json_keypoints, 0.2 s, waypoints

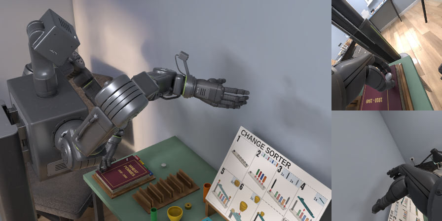R 508 -283 1395, 96 9 -27, 11 -99 5, 81, tips 13 -10 103, 18 89 104, 3 90 105, -11 90 102, -24 88 86. L 294 271 787, 0 1 -100, 89 46 0, 23, tips 14 -20 104, 20 -57 105, 4 -56 105, -8 -34 51, -18 -34 45. Base. Camera -261 -1368 2208, 38 74 -56, 89 -46 -2
{"right": {"points": [393.5, -294.1, 1427.6, 503.1, -233.5, 1392.4, 513.8, -333.4, 1397.2], "thumb": [12.5, -10.4, 103.3], "index": [17.8, 89.0, 104.3], "middle": [3.3, 89.6, 105.3], "ring": [-10.6, 89.9, 102.2], "little": [-23.6, 87.8, 85.8]}, "left": {"points": [294.3, 269.9, 907.5, 313.6, 280.6, 787.5, 275.0, 260.7, 787.4], "thumb": [13.7, -20.4, 104.2], "index": [20.2, -56.7, 105.1], "middle": [4.4, -56.2, 104.9], "ring": [-7.9, -33.7, 51.3], "little": [-18.1, -33.7, 45.5]}, "base": [0.0, 0.0, 0.000]}

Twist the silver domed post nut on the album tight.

{"right": {"points": [393.4, -294.1, 1427.6, 503.1, -233.6, 1392.3, 513.7, -333.5, 1397.2]}, "left": {"points": [293.5, 270.7, 907.9, 305.2, 290.3, 788.1, 283.2, 252.6, 787.7], "thumb": [12.7, -22.0, 104.2], "index": [20.2, -57.6, 105.1], "middle": [5.4, -57.4, 104.9], "ring": [-7.9, -33.7, 54.7], "little": [-18.1, -33.2, 47.9]}, "base": [-0.1, 0.1, 0.000]}
